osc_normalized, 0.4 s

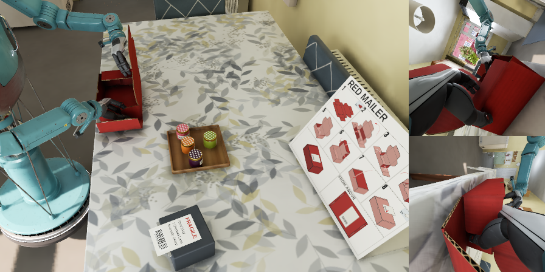R 498 -118 26, 77 3 -64, -3 100 1, 0, tips 15 41 124, 21 52 126, 5 53 125. L 512 91 79, 33 -48 -81, 10 87 -48, 61, tips 16 -7 124, 21 -83 125, 4 -83 125. Base. Camera 636 -1051 831, 11 69 -71, 99 -17 -1

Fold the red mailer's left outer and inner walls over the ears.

[0.000, 0.000, 0.000, 0.000, 0.000, 0.000, 1.00, 0.000, 0.000, 0.000, 0.000, 0.000, 0.000, 0.000, 0.000, 0.000, 0.020, -0.024, -0.084, 0.464, 0.002, 0.062, 0.18, 0.002, -0.052, 0.001, -0.005, 0.019, 0.000, 0.000, 0.021, 0.000, 0.000, 0.000, 0.000]
